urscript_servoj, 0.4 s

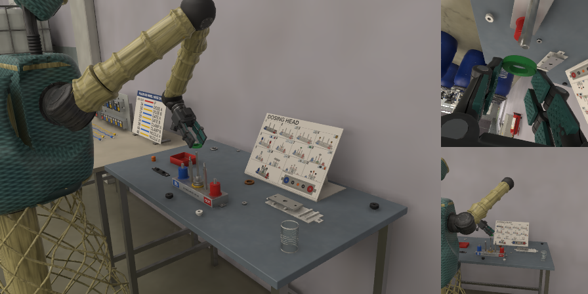R joints 133 31 34 134 -83 -96 -4, 505 -315 236, -6 -77 -63, 100 -8 -1, 42. Torso joints 728. Base. Camera -377 -1515 668, 61 73 -30, 76 -65 -4
servoj([2.3193, 0.5479, 0.5930, 2.3393, -1.4550, -1.6805, -0.0747])
rq_move(160)
set_torso([0.728])
set_base([0.000, 0.000, 0.0000])

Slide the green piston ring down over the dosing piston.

servoj([2.3028, 0.5347, 0.5987, 2.3401, -1.4595, -1.6656, -0.0611])
rq_move(163)
set_base([0.000, 0.000, 0.0005])
